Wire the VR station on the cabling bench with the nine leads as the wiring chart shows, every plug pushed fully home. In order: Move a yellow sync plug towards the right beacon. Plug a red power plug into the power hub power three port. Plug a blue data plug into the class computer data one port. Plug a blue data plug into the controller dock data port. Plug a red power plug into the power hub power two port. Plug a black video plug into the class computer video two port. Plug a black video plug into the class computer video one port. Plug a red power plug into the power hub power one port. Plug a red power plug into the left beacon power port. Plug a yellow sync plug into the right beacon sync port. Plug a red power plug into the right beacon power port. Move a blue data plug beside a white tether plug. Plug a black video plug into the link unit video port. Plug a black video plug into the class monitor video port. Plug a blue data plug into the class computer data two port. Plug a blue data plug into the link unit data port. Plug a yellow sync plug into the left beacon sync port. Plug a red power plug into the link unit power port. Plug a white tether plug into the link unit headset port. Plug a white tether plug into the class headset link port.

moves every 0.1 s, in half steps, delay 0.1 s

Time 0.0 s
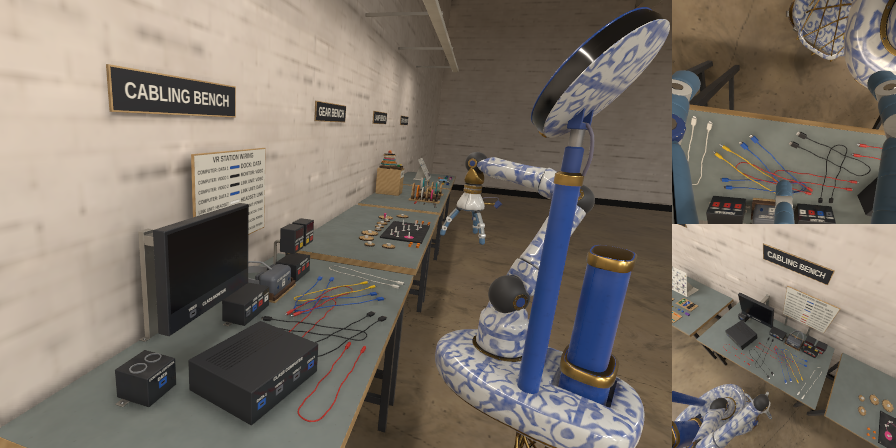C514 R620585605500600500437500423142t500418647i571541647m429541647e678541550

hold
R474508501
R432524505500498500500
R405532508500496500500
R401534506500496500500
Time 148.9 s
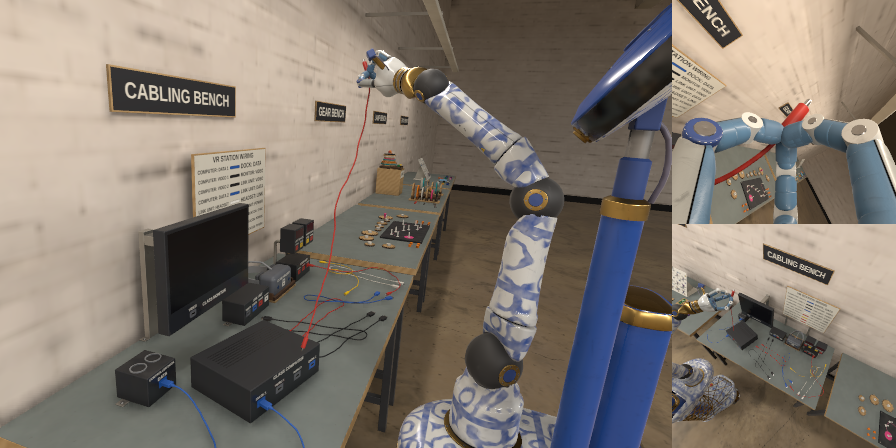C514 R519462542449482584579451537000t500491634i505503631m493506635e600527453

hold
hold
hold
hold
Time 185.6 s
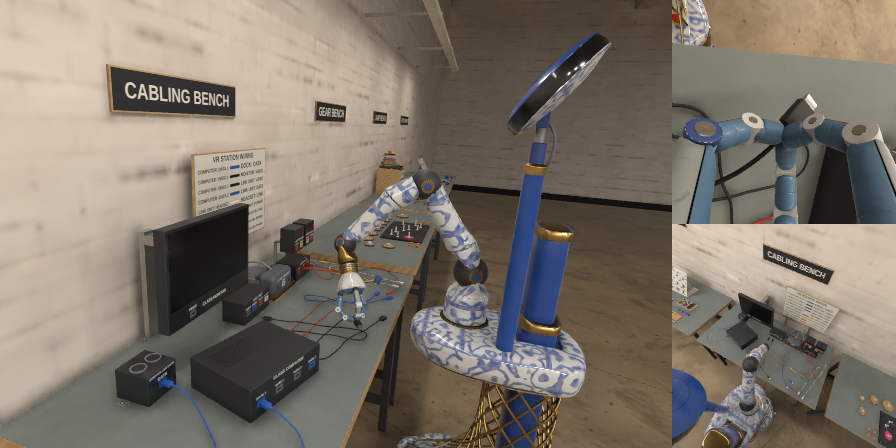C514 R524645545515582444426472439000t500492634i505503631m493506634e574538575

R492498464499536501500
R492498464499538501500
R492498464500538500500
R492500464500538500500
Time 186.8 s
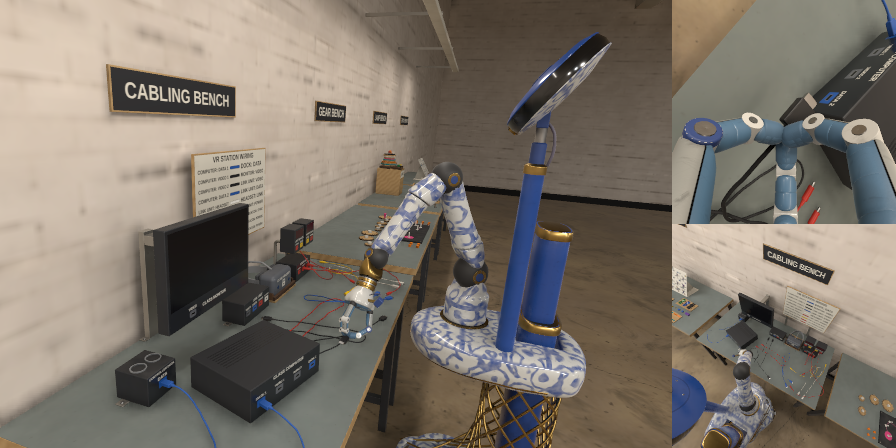C514 R517645521467581452406472517000t500492634i505503631m493506634e587532567

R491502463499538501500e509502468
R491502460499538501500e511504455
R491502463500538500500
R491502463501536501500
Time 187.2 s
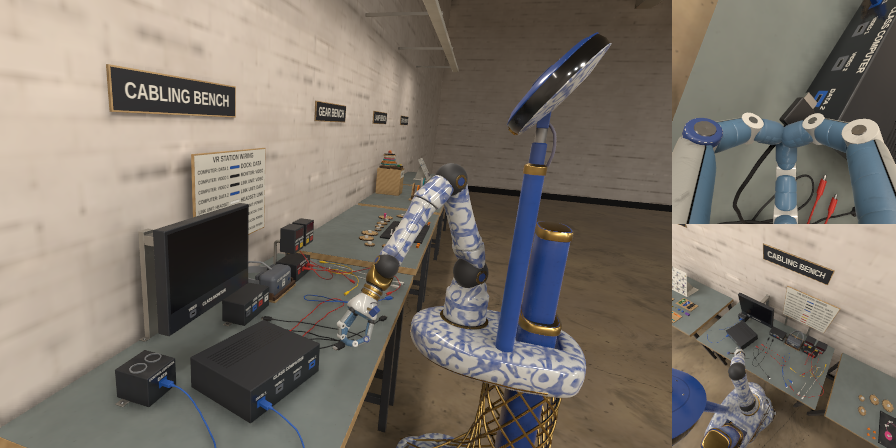C514 R515646513454581463415472544000t500492634i505503631m493506634e589532560

R489502461500536503500
R488500460500538503500
R487500461500538503500
R488502460501538504500e530532422
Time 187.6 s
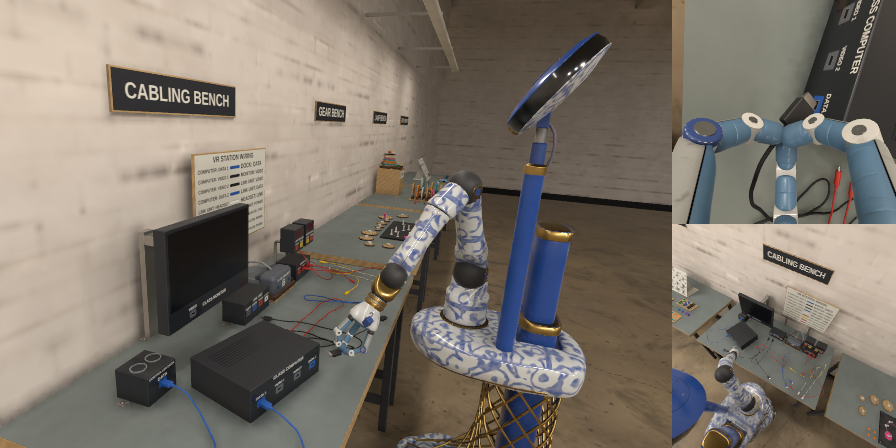C514 R513647504445581479433473569000t500492634i505503631m493506634e597537539

R488506460501538504500e519532434
R485506460500538503500
R487510461501538501500
R488512463501538501500e488536457
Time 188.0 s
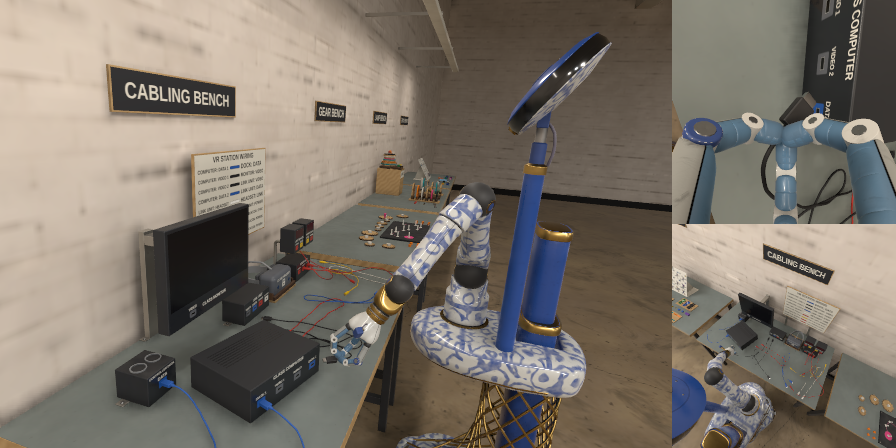C514 R510649497441580494453472583000t500492634i505503631m493506634e599542530

R489514464500536503500e479536465
R489514470500534503500e475536472
R493510480500520503500e482524483
Re493508493
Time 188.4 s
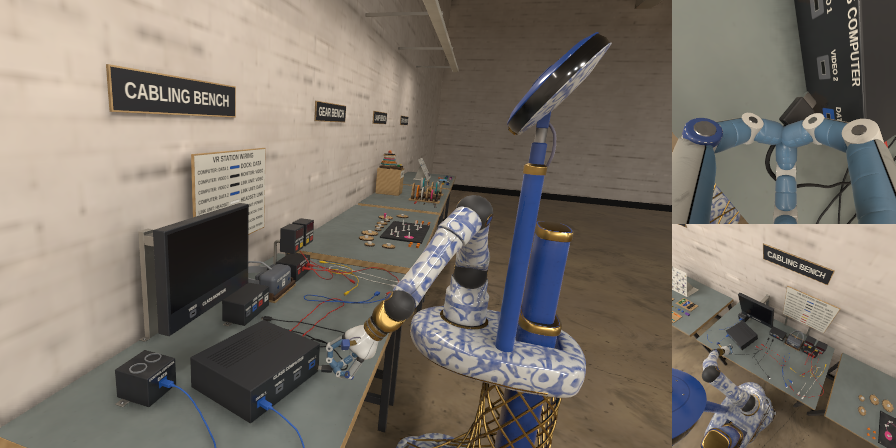C514 R508652490441580511478471593000t500492634i505503631m493506634e595550522

hold
R501498501500500500500
hold
hold
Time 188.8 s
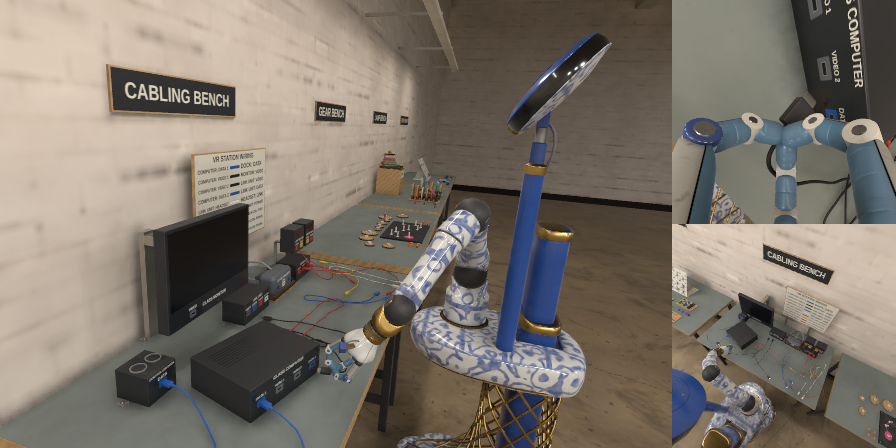C514 R508652489441580513481471594000t500492634i505503631m493506634e594551521

R494508487500516500500e482520489
R484516474500532500500e466542474
R477520472500538500500e456552472
R478520479499536501500e450554480
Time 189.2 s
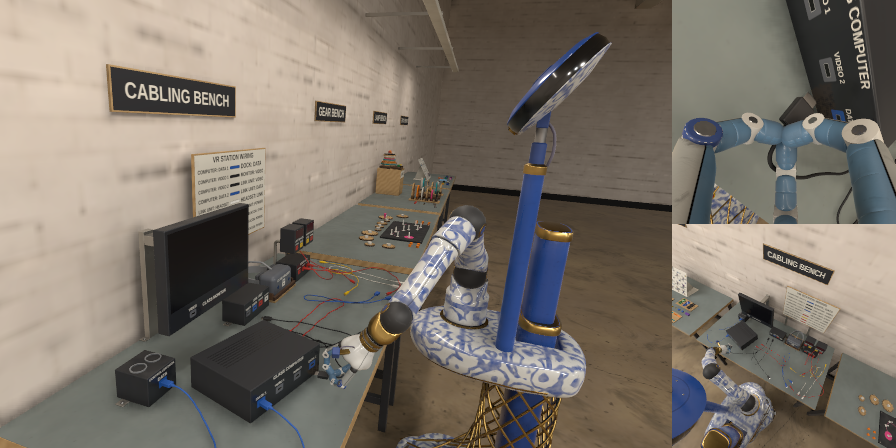C514 R506655486444580522496471596000t500492634i505503631m493506634e590555518

R478516493499532501500e452548489
R476510506501528501500e459538496
R477508513501518501500e466526501
R478508514500510500500e476514506
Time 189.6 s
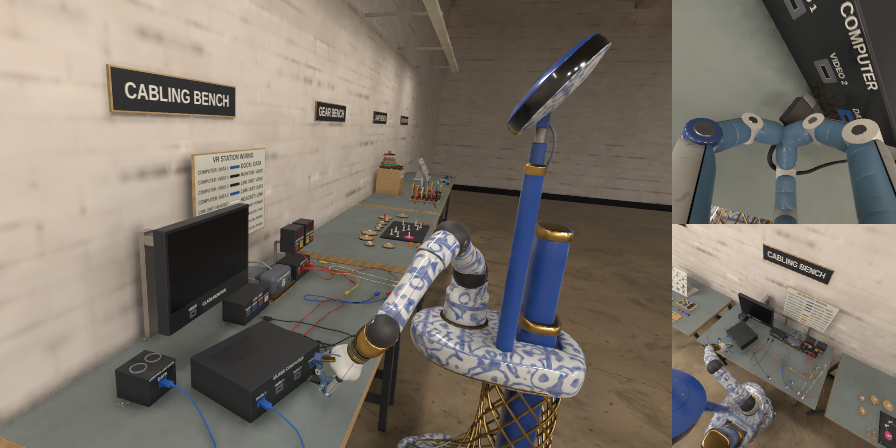C514 R501658485450579535518471594000t500492634i505503631m493506634e580565515

R487504509e487506504
Re497500503
hold
hold
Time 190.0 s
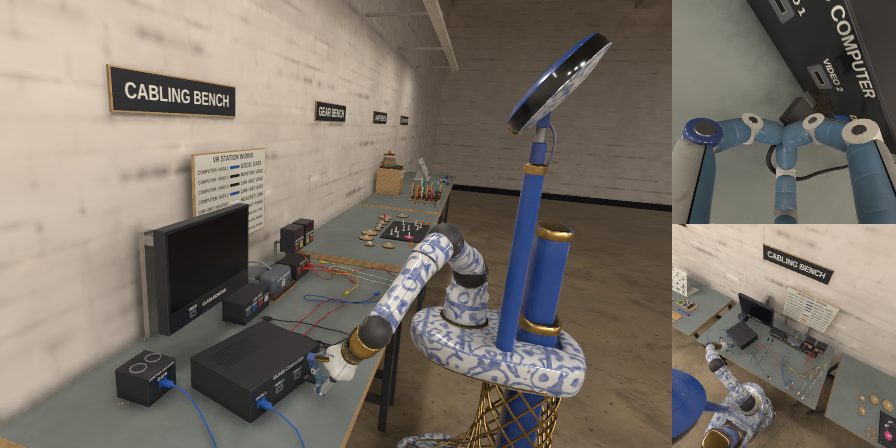C514 R499659487451579536521471593000t500492634i505503631m493506634e577567516

R490500495494508503500
R482502492487516504500
R482502498491512502500e478512509
R487502504e481506512
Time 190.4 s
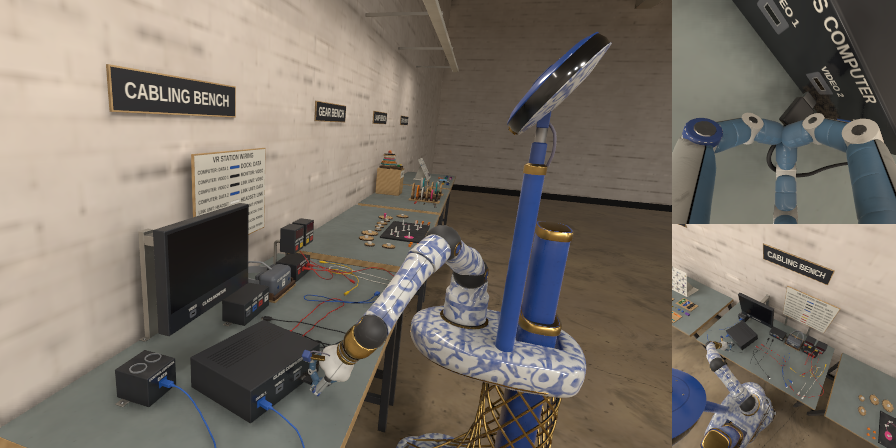C514 R496659486452580535528476593000t500492634i505503631m493506634e575569516

R491500505
R497498503
hold
hold
R497500503501500501500
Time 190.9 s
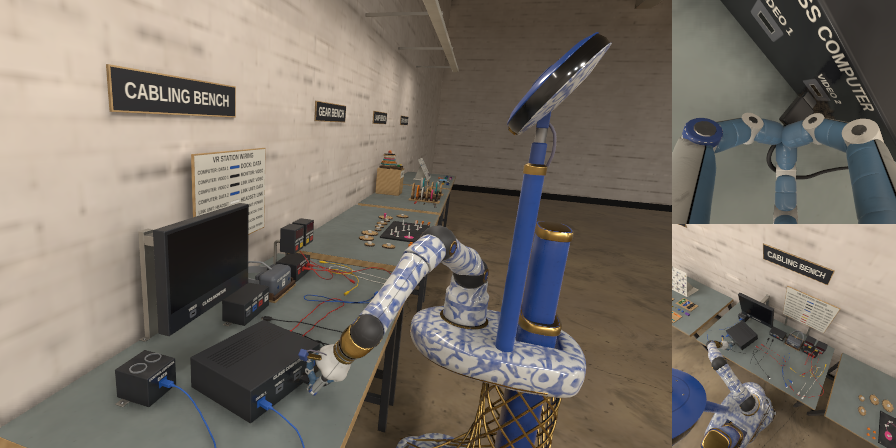C514 R495659487452580535529476593000t500492634i505503631m493506634e573570518

R491500505503500503500
R490500507
R491500508
R491500508
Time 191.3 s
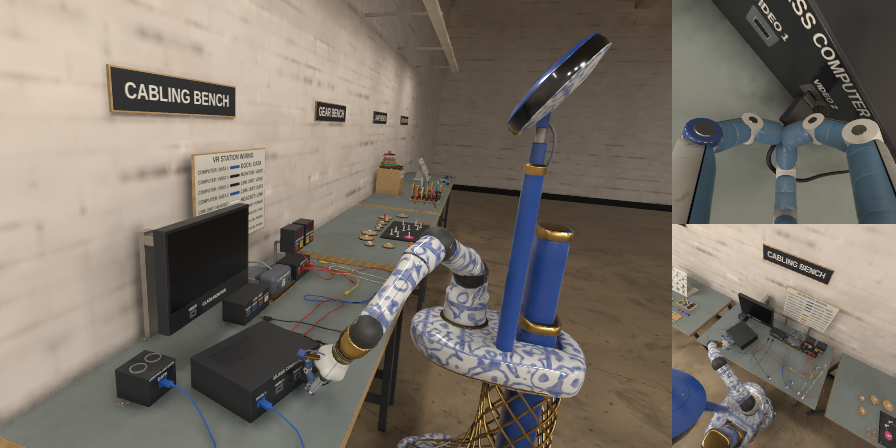C514 R493659488451579536529476593000t500492634i505503631m493506634e572570518

R493500507
R494500505
R494500505
hold
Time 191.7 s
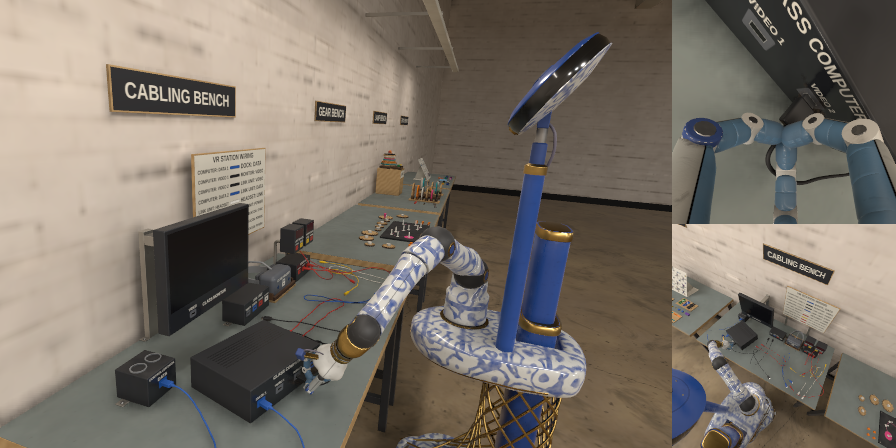C514 R493659488451579536529476593000t500492634i505503631m493506634e572571518

hold
R492500510
R489500512
R487500512
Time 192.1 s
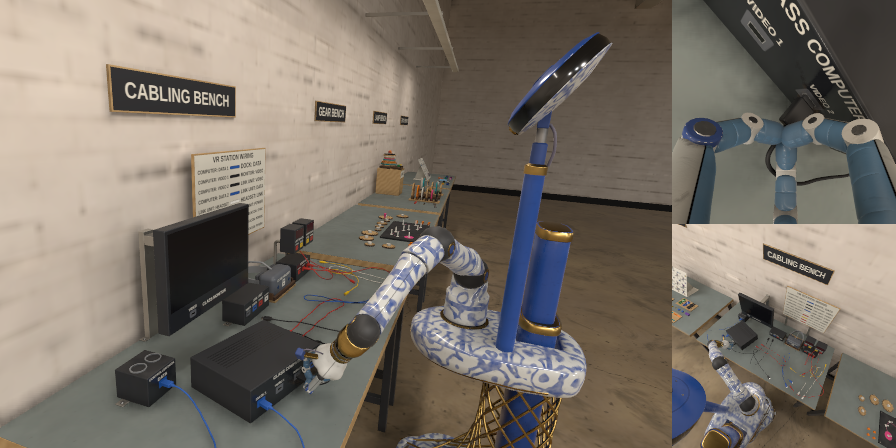C514 R492659488451580536529476593000t500492634i505503631m493506634e572570518

R485500513
R485500513
hold
hold
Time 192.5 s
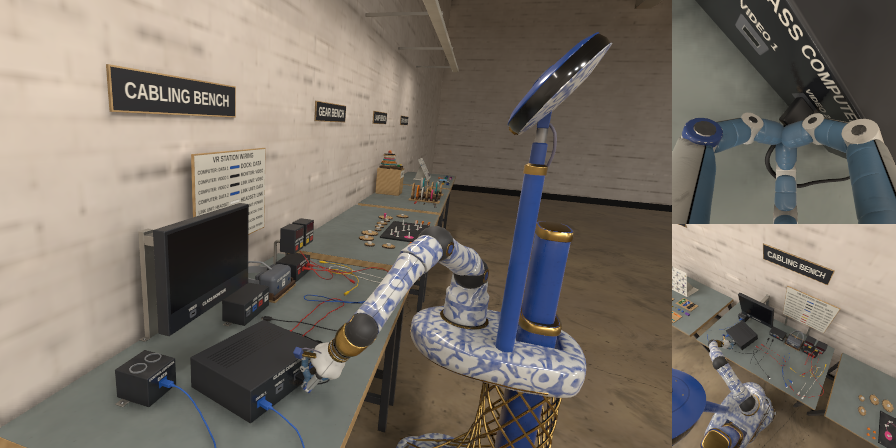C514 R491659489451580536528476593000t500492634i505503631m493506634e571570518

R498500504
R506498500
hold
hold
